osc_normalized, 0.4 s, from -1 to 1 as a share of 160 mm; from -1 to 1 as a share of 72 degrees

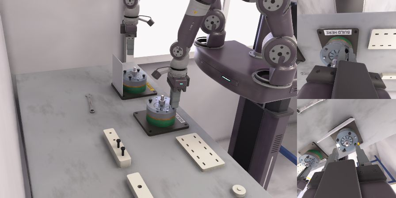R 348 -379 1053, 0 0 -100, -33 -94 0, 56. L 294 -35 947, 0 -1 -100, 21 98 -1, 12. Base. Camera 844 872 1527, -38 -79 -47, -91 41 6

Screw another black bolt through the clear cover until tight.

[0.000, 0.000, 0.000, 0.000, 0.000, 0.000, -0.19, 0.000, 0.000, 0.000, -0.001, -0.004, -0.006, 0.54, 0.000, 0.000, 0.000]
